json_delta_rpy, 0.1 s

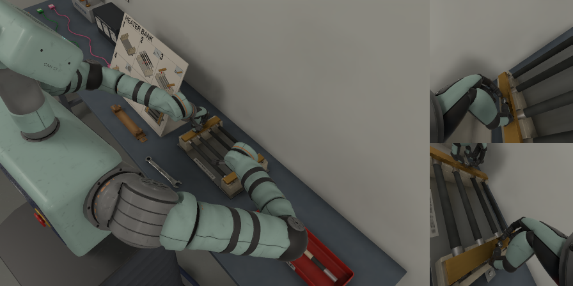R 453 -142 59, 0 0 -100, 94 35 0, 11, tips 15 23 90, 14 56 92, 6 38 53. L 486 89 61, 0 -1 -100, -98 -19 0, 10, tips 14 -24 90, 15 -56 91, 6 -36 60. Base. Camera -108 -540 1011, 46 44 -77, 67 -74 -1

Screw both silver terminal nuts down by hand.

{"right": {"rotation": {"roll": -0.1, "pitch": -0.2, "yaw": 2.3}}, "left": {"position": {"x": 0.2, "y": -0.4, "z": 0.0}, "rotation": {"roll": 0.0, "pitch": -0.2, "yaw": 4.8}}}
